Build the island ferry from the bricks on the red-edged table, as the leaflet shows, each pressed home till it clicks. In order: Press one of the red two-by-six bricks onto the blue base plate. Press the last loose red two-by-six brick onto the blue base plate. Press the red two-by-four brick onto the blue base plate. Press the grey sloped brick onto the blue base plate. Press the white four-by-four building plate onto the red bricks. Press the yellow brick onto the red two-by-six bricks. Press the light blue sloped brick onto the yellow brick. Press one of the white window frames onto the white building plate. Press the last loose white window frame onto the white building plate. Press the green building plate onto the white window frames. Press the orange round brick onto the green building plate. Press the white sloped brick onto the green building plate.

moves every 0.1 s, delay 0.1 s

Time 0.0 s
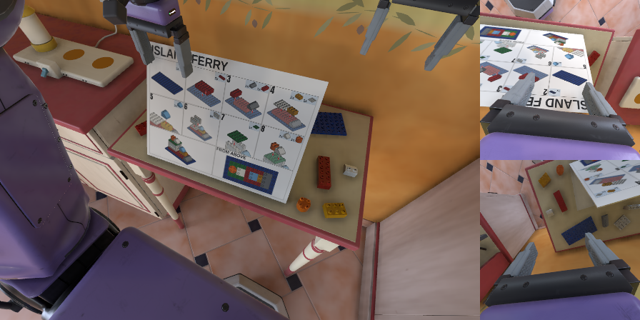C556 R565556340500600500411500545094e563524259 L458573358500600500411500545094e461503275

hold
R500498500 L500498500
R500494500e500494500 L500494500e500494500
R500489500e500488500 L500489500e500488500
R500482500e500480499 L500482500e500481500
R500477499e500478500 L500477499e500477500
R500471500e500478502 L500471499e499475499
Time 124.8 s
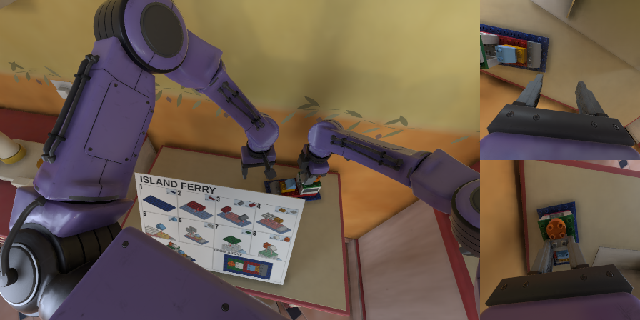C556 R553664342501600501513501401031e584572274 L511660343500600500401500487065e466537322

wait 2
R500504500
R500501500499500500515
R500500500499500500508
R500499500
hold
R500498499
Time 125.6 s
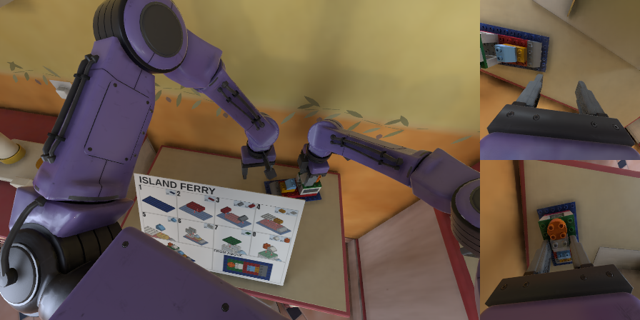C556 R553664342501600500513500401039e583572273 L511660342500600500401500487065e466537321

R500491499
R501482500
R504466498
R509454496500500500540e515472490
R517450491500500500540e522471485
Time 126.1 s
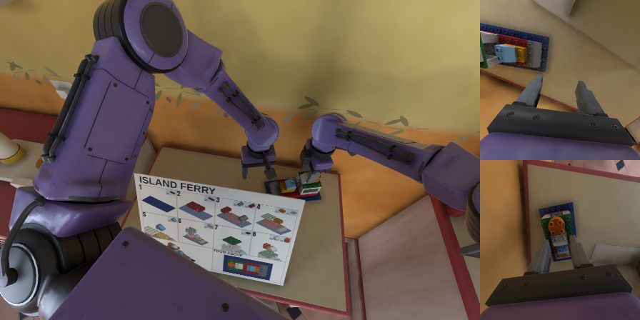C556 R554656341501600500513500401039e585568272 L511660342500600500401500487065e466537321

R524456487500500500540 L500500499
R528473485500500500520
R527490486
R520503490
R511508494
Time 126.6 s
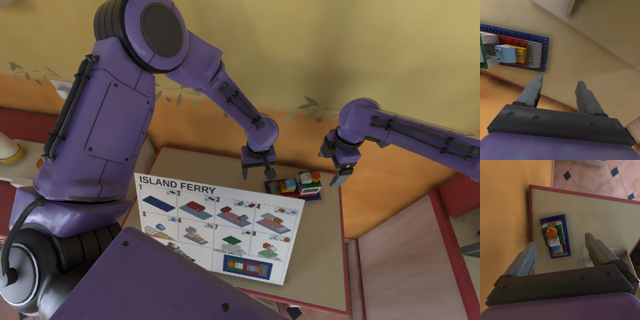C556 R565642336501600501513501401094e595557265 L511660342500600500401500487065e466537321

hold
R501503499
hold
hold
hold
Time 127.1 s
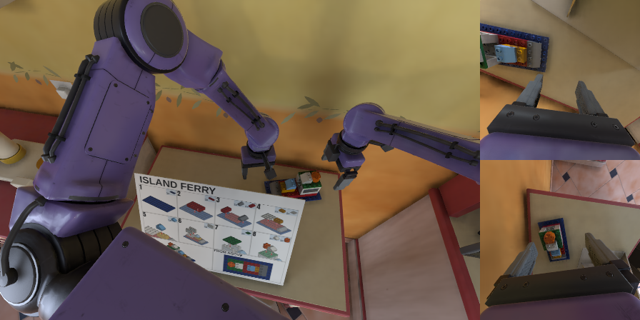C556 R567644335501600500513500401094e597557263 L511660342500600500401500487065e466537321

hold
hold
hold
hold
R500500500
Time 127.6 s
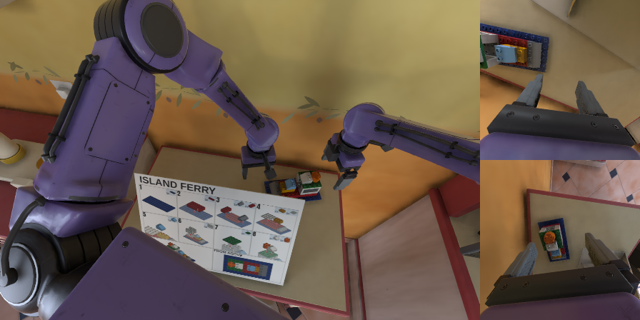C556 R567644335501600500513500401094e597557263 L511660342500600500401500487065e466537321

done
